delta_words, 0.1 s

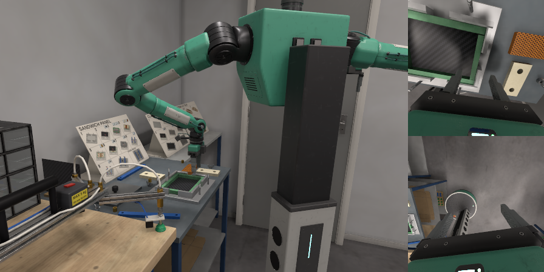R 703 89 1418, 0 100 0, 100 0 -7, 110. L -27 473 1305, 1 100 -1, 30 1 95, 62. Base. Camera 550, 1 24 97, 100 -2 0

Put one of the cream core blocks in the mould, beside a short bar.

R away 1 L right 23 down 1 away 48 tipaway 0 open 3 B500500500
